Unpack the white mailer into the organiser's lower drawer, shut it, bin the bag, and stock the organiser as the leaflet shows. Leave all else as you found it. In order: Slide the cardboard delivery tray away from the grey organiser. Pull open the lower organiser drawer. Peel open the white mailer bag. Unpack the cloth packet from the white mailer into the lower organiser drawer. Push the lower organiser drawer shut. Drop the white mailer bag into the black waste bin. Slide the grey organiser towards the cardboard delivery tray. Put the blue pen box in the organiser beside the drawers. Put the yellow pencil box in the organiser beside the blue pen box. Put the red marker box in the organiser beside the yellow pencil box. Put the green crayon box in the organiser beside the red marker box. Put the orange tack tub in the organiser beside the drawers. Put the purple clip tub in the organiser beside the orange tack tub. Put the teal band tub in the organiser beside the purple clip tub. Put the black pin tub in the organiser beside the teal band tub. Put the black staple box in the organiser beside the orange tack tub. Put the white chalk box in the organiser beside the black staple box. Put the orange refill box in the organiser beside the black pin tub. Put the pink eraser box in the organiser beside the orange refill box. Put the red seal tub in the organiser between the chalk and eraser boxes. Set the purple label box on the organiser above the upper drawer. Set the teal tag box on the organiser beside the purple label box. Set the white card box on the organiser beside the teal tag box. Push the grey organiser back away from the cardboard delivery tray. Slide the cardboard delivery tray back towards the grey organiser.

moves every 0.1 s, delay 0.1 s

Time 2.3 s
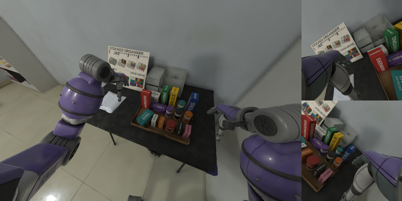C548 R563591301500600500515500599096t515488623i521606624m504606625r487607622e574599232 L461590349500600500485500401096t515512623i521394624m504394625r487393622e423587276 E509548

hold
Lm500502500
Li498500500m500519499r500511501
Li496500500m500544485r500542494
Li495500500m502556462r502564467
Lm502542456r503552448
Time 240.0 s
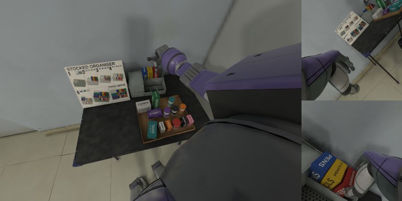C555 R507628417499600501484499599034t514513624i515579625m506545563r490543556e542568326 L382632200482596520503521402040t515481624i524426625m506425625r490460566e458583150 E465555

hold
Rt500498500i500502500
Rt500498500i500502500
Rt500497500i500503500
Rt500498500i500502500
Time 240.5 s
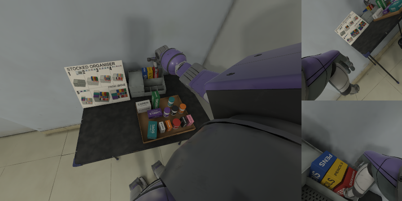C555 R506628417499600501484499599037t514511624i515582625m506545563r490543556e542568326 L382632200482596520503521402040t515481624i524426625m506425625r490460566e458583150 E465555

Rm500500501
Rt501500500m500499505r500498504
Rm500498507r500497506
Rm500499507r500497507
Rm500500506r500499506
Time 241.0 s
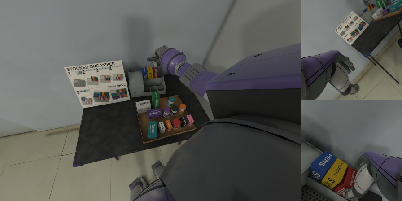C555 R506628417499600501484499599039t514509624i515584625m506543567r490541559e542568326 L382632200482596520503521402040t515481624i524426625m506425625r490460566e458583150 E465555

Rt500499500i500501500
R500491498t500496500i500505500m500501503
R500479495r500500501
R500476482m500500501
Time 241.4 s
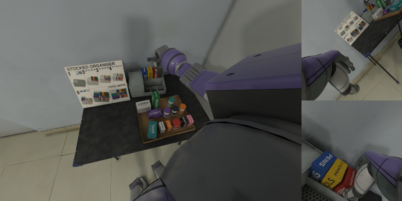C555 R506627417499600501484499599041t514508624i515585625m506543573r490540565e543568325 L382632200482596520503521402040t515481624i524426625m506425625r490460566e458583150 E465555

R499480463e541510486
R499488450500499500500
R499494446499498500500
R499497444499498500500
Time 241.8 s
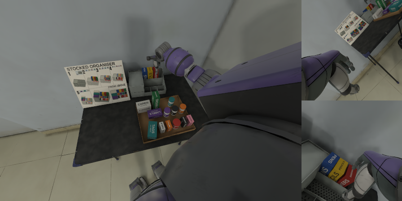C555 R506618400500600502484498599045t515505624i515589625m506543574r490540566e563573317 L382632200482596520503521402040t515481624i524426625m506425625r490460566e458583150 E465555

R499499445499498500500
R499501445499497500500
R499502444498497500500
R499502445498498500500
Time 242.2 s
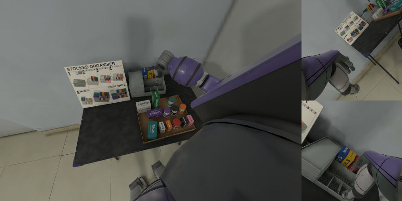C555 R506617379500600502481498598045t515505624i515589625m506543574r490540566e573574310 L382632200482596520503521402040t515481624i524426625m506425625r490460566e458583150 E465555

R499502445499498500500
R499502454499498500500
R499501465499498500500
R500500481
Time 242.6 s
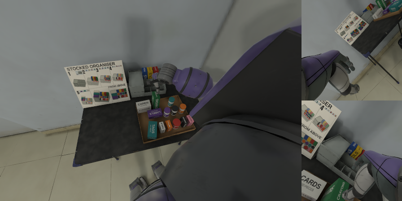C555 R506618355500600501477499597045t515505624i515589625m506543574r490540566e583575302 L382632200482596520503521402040t515481624i524426625m506425625r490460566e458583150 E465555

R500500493
hold
hold
R500511500499499499500
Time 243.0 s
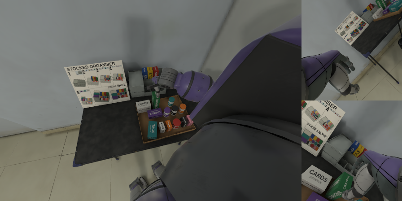C555 R506618352500600500477500597045t515505624i515589625m506543574r490540566e583575301 L382632200482596520503521402040t515481624i524426625m506425625r490460566e458583150 E465555

R501521500499498499500
R501524500e501503496
R500520500
R500511501
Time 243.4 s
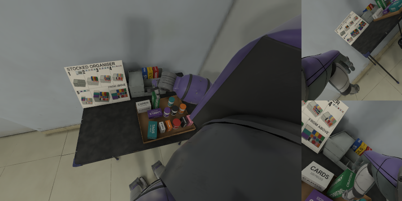C555 R506626352501600499475501597045t515505624i515589625m506543574r490540566e583577300 L382632200482596520503521402040t515481624i524426625m506425625r490460566e458583150 E465555

R500504500
hold
Rt500504500i500498500
Rt500506500i500495500
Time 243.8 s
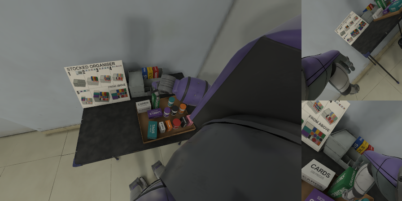C555 R506628352501600500475501597045t515505624i515589625m506543574r490540566e583577299 L382632200482596520503521402040t515481624i524426625m506425625r490460566e458583150 E465555

hold
Rt500505500i500495500
Rt500504500i500495500
Ri500495500
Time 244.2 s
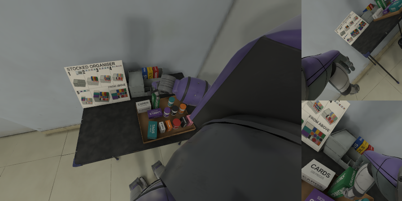C555 R506628352501600500475501597035t515513624i515582625m506543574r490540566e583577299 L382632200482596520503521402040t515481624i524426625m506425625r490460566e458583150 E465555

Rt500503500i500495500
Ri501497500
Rt501507500i501493500m500500497r500501498
Rt501508499i501492499r500500497
Rt501509499i501491499m500500497
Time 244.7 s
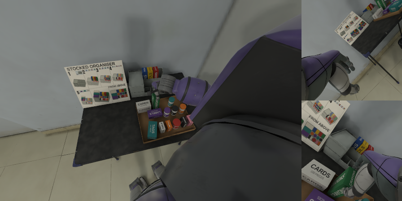C555 R506628352501600500475501597033t515513624i515581626m506544573r490541565e583577299 L382632200482596520503521402040t515481624i524426625m506425625r490460566e458583150 E465555

Rt500509499i500490499m500500497r500500497
Rm500500497r500500497
Rm500500497
Ri501491499m500500497r500501497
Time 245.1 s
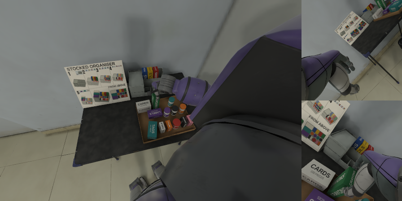C555 R506628352501600500475501597033t515514624i515580625m506544569r490540561e583577299 L382632200482596520503521402040t515481624i524426625m506425625r490460566e458583150 E465555

R500497500
R500485500m500500497r500501497
R500470502
R501459509m500500497r500501498
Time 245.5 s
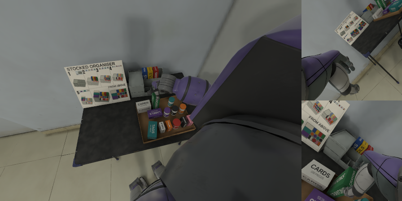C555 R506625352501600500475501597033t515514624i515580625m506544566r490541558e583576300 L382632200482596520503521402040t515481624i524426625m506425625r490460566e458583150 E465555

R503455519
R506461531500501500500
R508469541500502500500m500501499r500501499
R509476547500503500500
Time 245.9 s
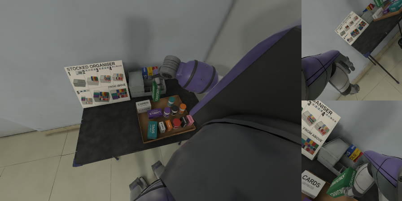C555 R508608360501600500476500597033t515514624i515580625m506544563r490542556e583570307 L382632200482596520503521402040t515481624i524426625m506425625r490460566e458583150 E465555

R509478549
R509478549501502500500
R509479548501503500500
R509479547
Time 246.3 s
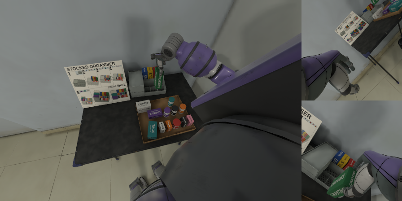C555 R511598380501600499479501598033t515514624i515580625m506545563r490543556e577566315 L382632200482596520503521402040t515481624i524426625m506425625r490460566e458583150 E465555

R508479548500502500500
R509480548501503500500
R509482547501503500500
R508493545501502500500
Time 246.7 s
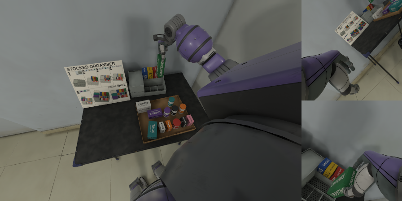C555 R516588404500600499483501599033t515514624i515580625m506545563r490543556e564560325 L382632200482596520503521402040t515481624i524426625m506425625r490460566e458583150 E465555

R507507541501502500500
R505518526
R502522510
R501516501
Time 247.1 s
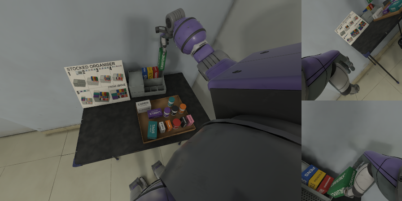C555 R518591418500600499485501599033t515514624i515580625m506545563r490543556e556558329 L382632200482596520503521402040t515481624i524426625m506425625r490460566e458583149 E465555

hold
hold
hold
R499500500
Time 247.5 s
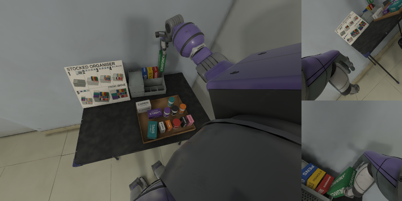C555 R518594418500600500485500599033t515514624i515580625m506545563r490543556e556559328 L382632200482596520503521402040t515481624i524426625m506425625r490460566e458583150 E465555

R498501500501500498500
R496503501501500497500
R496504501501500497500
R498504500
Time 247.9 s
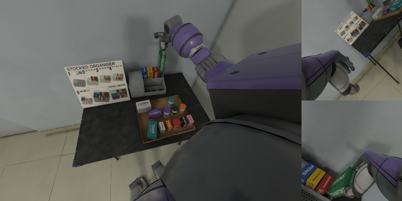C555 R517595418503600501485500599033t515514624i515580625m506545563r490543556e555559329 L382632200482596520503521402040t515481624i524426625m506425625r490460566e458583150 E465555

R500505500
R500506500
R500504500
hold
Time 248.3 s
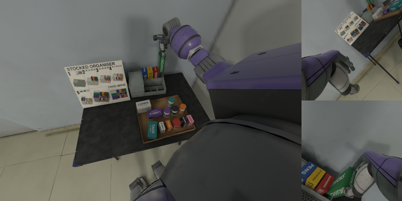C555 R517598418504600501485500599033t515514624i515580625m506545563r490543556e555560328 L382632200482596520503521402040t515481624i524426625m506425625r490460566e458583150 E465555

R500500500
hold
hold
R499513501
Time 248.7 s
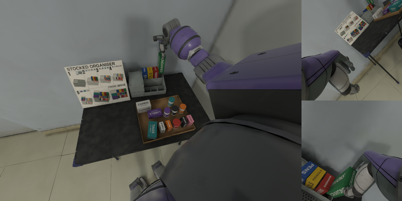C555 R517598418504600501485500599033t515514624i515580625m506545563r490543556e555560328 L382632200482596520503521402040t515481624i524426625m506425625r490460566e458583150 E465555

R499525501
R500529501
R501525501500500500500
R500529500
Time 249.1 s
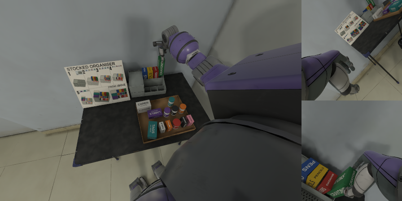C555 R517608419504600501485500599033t515514624i515580625m506545563r490543556e552563327 L382632200482596520503521402040t515481624i524426625m506425625r490460566e458583150 E465555

R500534499
R501536499
R500530500
R500523500
